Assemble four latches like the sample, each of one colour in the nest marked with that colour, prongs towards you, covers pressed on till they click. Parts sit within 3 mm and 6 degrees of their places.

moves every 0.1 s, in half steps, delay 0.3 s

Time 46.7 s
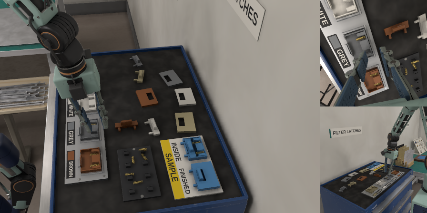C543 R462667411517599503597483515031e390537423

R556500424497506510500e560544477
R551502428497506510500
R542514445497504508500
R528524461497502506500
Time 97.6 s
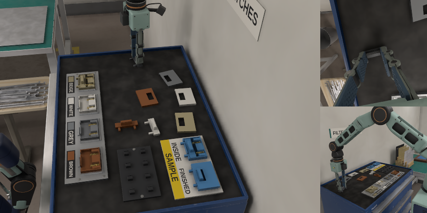C543 R483674505499600500537500407031e413562474

R500486500
R500474496
R494476481
R485488457500504500500
R474492428500506500500
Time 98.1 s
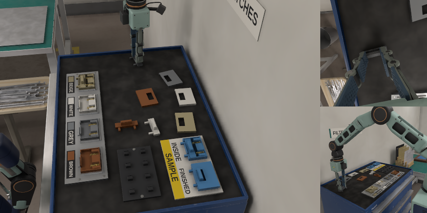C543 R483672505499600500537500407031e413562474

R466490407500506500500
R461488396500506502500
R461490396500506502500
R463492397500506500500
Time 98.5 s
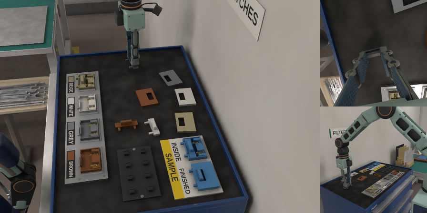C543 R479669494500600500534500406031e409556469

R461494398498506500500
R461494398498506502500
R463496397498506502500e472478465
R463500397498506500500e474480467
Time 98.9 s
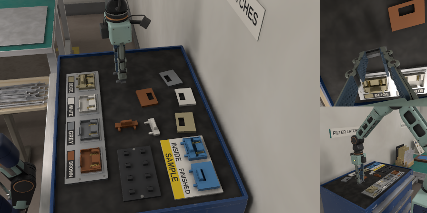C543 R471667471500600501530501404031e402546458

R461502398498506500500e478482464
R461502396498506500500e480484464
R463502397500506500500
R463502399500508502500
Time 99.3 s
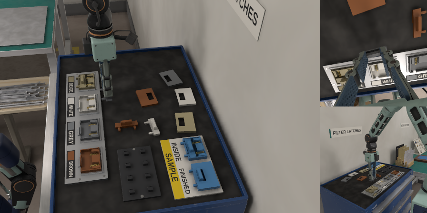C543 R462667448500600500525500403031e396541449

R466502407498508502500
R472504427
R481504452498502500500
R491504475
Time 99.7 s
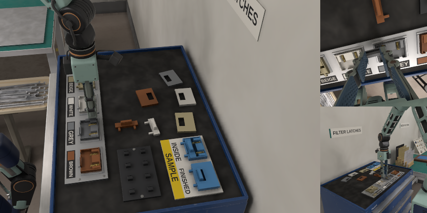C543 R454667426500600501520501402031e392538441

R499502492498502500500
hold
hold
R500502500
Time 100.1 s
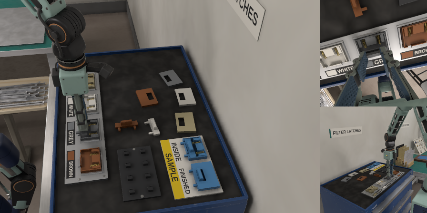C543 R451668417500600500518500402031e391537437

R502506500
R502510500
R502512500
R500512500
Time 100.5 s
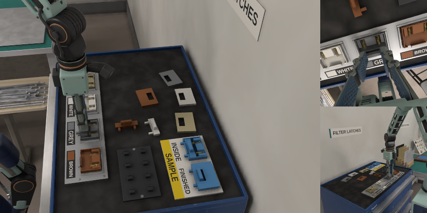C543 R451669417500600499518500402031e392537437

R498510502
R500506502
R500502500502500500509
hold
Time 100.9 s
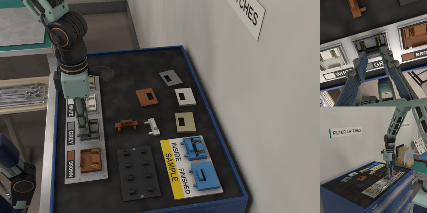C543 R451671417500600499518500402031e394538437

hold
hold
hold
hold
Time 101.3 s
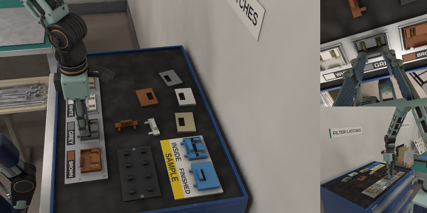C543 R451672417500600500518500402040e394538437

R500486500
R502472502500500500480
R517476506
R537490510500498500500
R564498517
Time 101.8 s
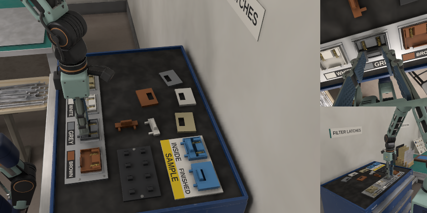C543 R451670417500600500518500402040e393538437

R583500523500498500500
R587502527
R583504525500498500500
R566510519500498500500
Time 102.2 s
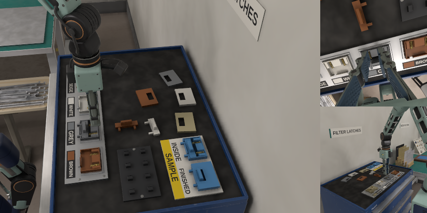C543 R461667420500600500519500402020e396539438

R546518513
R523512506
hold
hold
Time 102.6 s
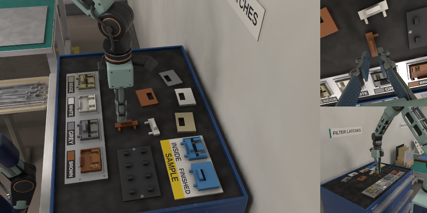C543 R477669425498600500520500402020e408547441

hold
R500512500
R500520500
R500522500
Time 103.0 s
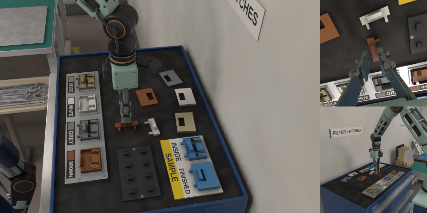C543 R479670425499600500520500402020e411548441

R500516500
R500512500
R500506500
hold
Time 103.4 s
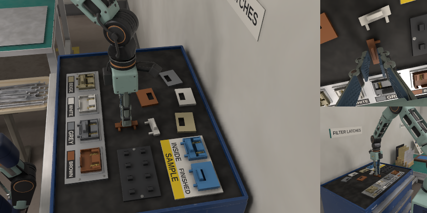C543 R479673425499600500520500402020e412549441

R500500500500500500487
hold
hold
hold
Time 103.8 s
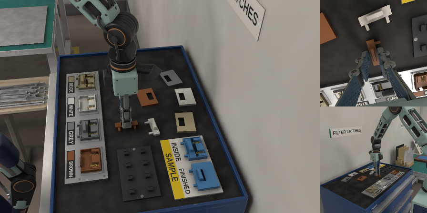C543 R479675425499600500520500402020e413550441

hold
hold
R500486500
R500474498
R495476494500510498500
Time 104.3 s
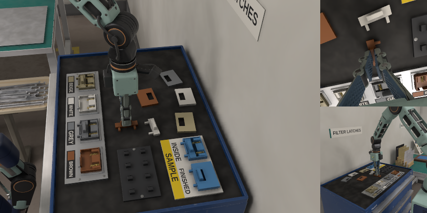C543 R479675425499600500520500402007e413550441

R493484489500522498500
R488486479500530500500e489492507
R481486472500534502500
R479492470500536500500
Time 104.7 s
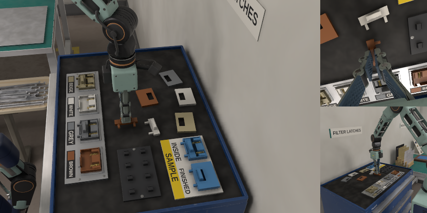C543 R479671425500600500517500401007e411548441

R481496470500538500500
R481500472500538500500
R481500470500538500500
R479500470500538500500
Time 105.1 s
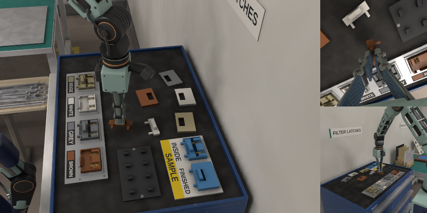C543 R475668419500600500493500400007e408546442

R481500470500536500500
R481500470500536500500
R481500470500536502500
R481498470500538500500
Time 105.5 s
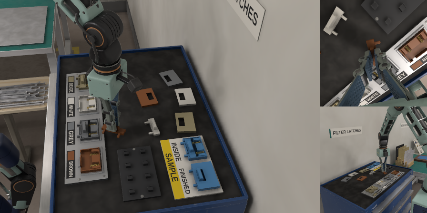C543 R471668413500600501465501406007e407545441

R481500470500538500500
R479500470500536500500
R481500470500536500500
R481500470500536500500
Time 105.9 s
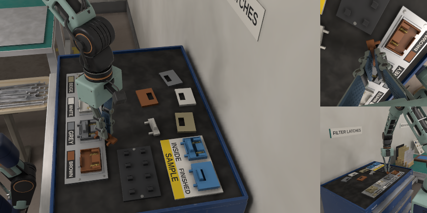C543 R467668407500600501440501420007e406545440

R481500470500536502500
R479500470500538502500
R481500470500538500500
R481500472500536500500
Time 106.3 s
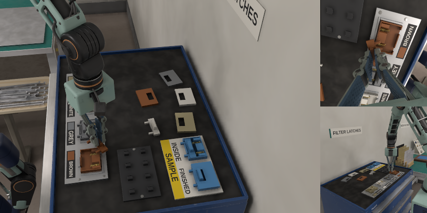C543 R463668400501600501420501440007e405544439

R483500472498536500500
R486502479498530500500
R490504485500524500500
R495504492
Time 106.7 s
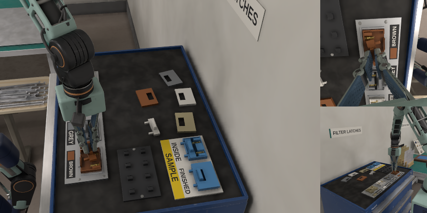C543 R458668394500600501407501464007e406544438

R498502496500504500500
hold
hold
R500502500
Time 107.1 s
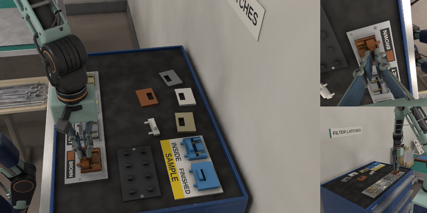C543 R456669390500600501402501481007e406545438

R502504500
R500508500
R500512500
R500512502
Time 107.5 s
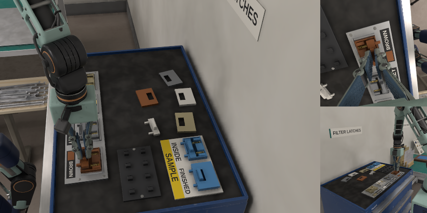C543 R456669390500600501402501482007e406545438

R502510502
R502506500
R500504500500500498508
hold
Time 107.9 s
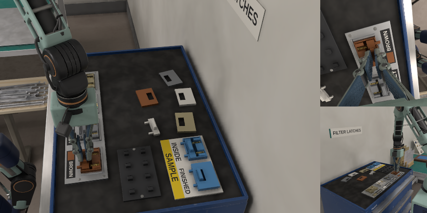C543 R456671390500600501402500482007e408546438

hold
hold
hold
hold
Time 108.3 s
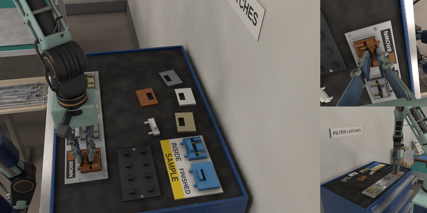C543 R456672390501600501402501482015e408546437

R500484500
R502470502500500500504
R515476512500498500500
R533488525500496502500
R557496542500496502500e523518528
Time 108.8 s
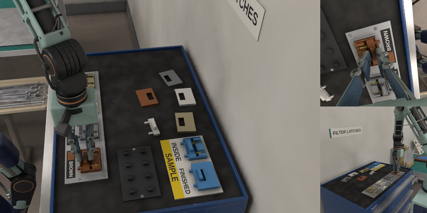C543 R456670390501600501402501482015e407545437

R575498558500494500500e530526535
R583500565500494500500
R583500565500494500500
R583504565500494500500
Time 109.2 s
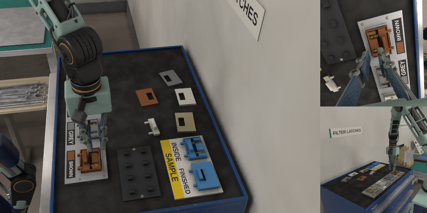C543 R465667397500600501402501479019e408546441

R582508566500494500500
R579510562500494498500
R574508554500494498500
R559508546
